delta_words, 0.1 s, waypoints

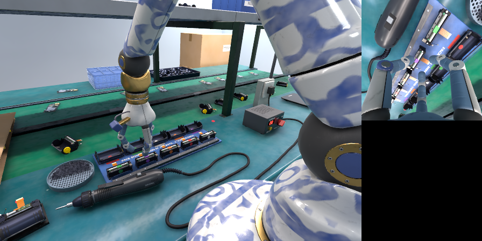R -110 332 485, 0 100 1, -58 -1 82, 38, tips 0 -27 147, 23 13 147, -23 14 146. Base. Camera 399, 1 44 90, 100 -3 0

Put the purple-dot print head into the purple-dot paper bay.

R right 1 down 5 ccw 1 open 1i500500500m500500500 B501500500
